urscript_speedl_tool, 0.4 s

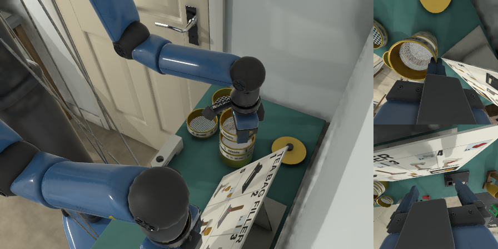R -64 574 169, 0 100 0, -50 0 -86, 94. L 89 677 490, 0 100 0, 8 0 -100, 4. Base. Camera 826, -7 78 62, 100 9 0

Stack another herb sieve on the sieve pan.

speedl(in_tool([0.000, 0.000, 0.000, 0.00, 0.00, 0.00]), a=5) # right
rq_move(0) # right
speedl(in_tool([-0.004, 0.006, 0.020, 0.00, 0.00, 0.00]), a=5) # left
rq_move(255) # left
set_base([0.000, 0.000, 0.000])
